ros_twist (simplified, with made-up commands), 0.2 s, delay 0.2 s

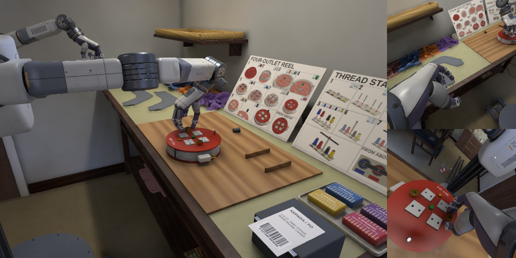R 593 -235 873, 0 0 -100, -99 13 0, 25, tips 15 27 124, 24 67 125, 7 67 125, -10 40 66, -21 38 59. L 422 360 1030, -10 -36 -93, -97 23 2, 27, tips 15 -14 124, 21 -77 125, 6 -34 76, -9 -32 67, -20 -34 61. Base. Camera 162 -966 1225, 49 78 -39, 85 -53 0

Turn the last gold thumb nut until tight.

right_twist: {linear: {x: 0.000, y: 0.000, z: 0.000}, angular: {x: 0.00, y: 0.00, z: 0.00}}
right_gripper: {position: 0.017}
right_thumb: {thumb_x: 0.003, thumb_y: 0.021, thumb_z: 0.000}
right_index: {index_x: 0.000, index_y: -0.017, index_z: 0.000}
right_middle: {middle_x: 0.000, middle_y: -0.025, middle_z: 0.000}
right_ring: {ring_x: 0.000, ring_y: 0.000, ring_z: 0.000}
right_little: {little_x: 0.000, little_y: 0.000, little_z: 0.000}
left_twist: {linear: {x: 0.000, y: 0.000, z: 0.000}, angular: {x: 0.00, y: 0.00, z: 0.00}}
left_gripper: {position: 0.027}
left_thumb: {thumb_x: 0.000, thumb_y: 0.000, thumb_z: 0.000}
left_index: {index_x: 0.000, index_y: 0.000, index_z: 0.000}
left_middle: {middle_x: 0.000, middle_y: 0.000, middle_z: 0.000}
left_ring: {ring_x: 0.000, ring_y: 0.000, ring_z: 0.000}
left_little: {little_x: 0.000, little_y: 0.000, little_z: 0.000}
cmd_vel: {linear: {x: 0.000, y: 0.000}, angular: {z: 0.00}}
